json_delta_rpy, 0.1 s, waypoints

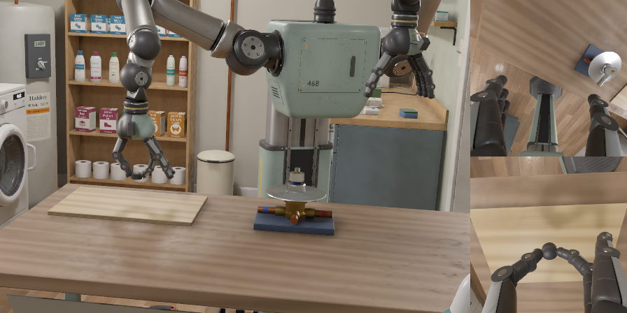R 309 -583 962, 0 1 -100, 35 94 1, 20, tips 0 -18 144, 23 85 143, 0 20 146, -23 89 140. L 518 0 1192, 0 0 -100, 0 -100 0, 126, tips 0 76 145, 23 -74 147, 0 -74 147, -23 -74 147. Base. Camera 1983 -813 1393, -94 27 -22, 27 96 4

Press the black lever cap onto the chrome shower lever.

{"right": {"position": {"x": 57.7, "y": 89.2, "z": 24.1}, "rotation": {"roll": 0.4, "pitch": -0.5, "yaw": 0.3}, "grip": 0.04, "thumb": {"thumb_x": 0.0, "thumb_y": 20.9, "thumb_z": -9.7}, "index": {"index_x": 0.0, "index_y": 3.3, "index_z": -2.1}, "middle": {"middle_x": 0.0, "middle_y": -31.7, "middle_z": -15.6}, "ring": {"ring_x": 0.0, "ring_y": -1.0, "ring_z": 0.6}}, "left": {"position": {"x": -0.6, "y": 0.2, "z": 0.3}, "rotation": {"roll": -0.1, "pitch": -0.1, "yaw": 0.0}}, "base": {"forward": -0.3, "left": -0.3, "turn_left": 0.0}}
